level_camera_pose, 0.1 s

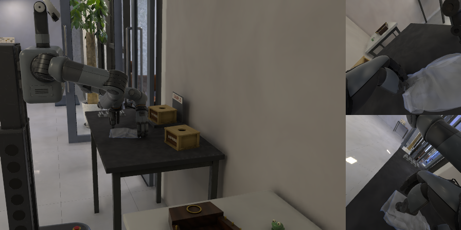R -334 571 1853, -2 99 10, -22 -10 97, 34, tips 17 22 124, 26 72 125, 6 72 125, -15 73 121. L -176 623 1833, 0 100 -1, -23 1 97, 6, tips 17 -36 124, 25 -58 124, 6 -59 125, -14 -59 121. Base. Camera 1460, 1 26 96, 100 -2 0
R417643713498599510478490597034t500500500i500500500m500500500r500500500 L456656708500600499477501597006t500500500i500500500m500500500r500500500 B500500500

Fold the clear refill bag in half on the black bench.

L456656709500600498477501597000t500494500i500504501m500504500r500505500
